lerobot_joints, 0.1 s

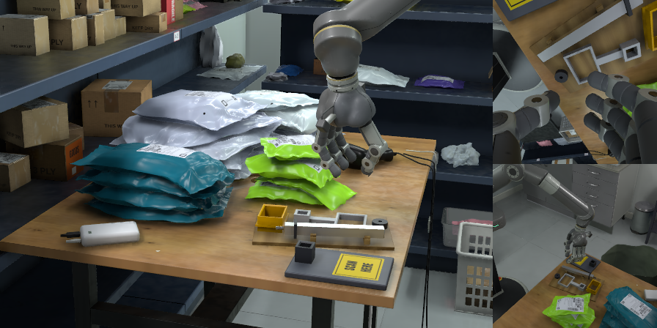R joints -36 49 0 77 -36 80 31, 574 309 168, -6 -30 -95, 98 -19 0, 32, tips 0 -31 176, 30 24 178, 0 24 178, -30 24 178. Torso joints 814. Camera 57 1751 639, 45 -84 -30, -88 -47 1
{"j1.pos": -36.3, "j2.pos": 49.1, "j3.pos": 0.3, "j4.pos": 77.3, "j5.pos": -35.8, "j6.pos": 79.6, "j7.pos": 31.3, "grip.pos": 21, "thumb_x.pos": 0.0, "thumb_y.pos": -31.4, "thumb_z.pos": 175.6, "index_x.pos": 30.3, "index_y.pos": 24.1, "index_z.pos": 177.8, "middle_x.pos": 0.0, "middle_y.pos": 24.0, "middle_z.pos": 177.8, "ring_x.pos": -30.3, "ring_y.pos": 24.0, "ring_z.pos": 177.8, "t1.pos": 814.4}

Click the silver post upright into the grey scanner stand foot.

{"j1.pos": -36.6, "j2.pos": 52.1, "j3.pos": -2.0, "j4.pos": 73.9, "j5.pos": -28.3, "j6.pos": 78.7, "j7.pos": 49.5, "grip.pos": 15, "thumb_x.pos": 0.0, "thumb_y.pos": -20.4, "thumb_z.pos": 173.6, "index_x.pos": 30.3, "index_y.pos": 19.1, "index_z.pos": 176.8, "middle_x.pos": 0.0, "middle_y.pos": 19.1, "middle_z.pos": 176.8, "ring_x.pos": -30.3, "ring_y.pos": 19.0, "ring_z.pos": 176.8, "t1.pos": 814.4}
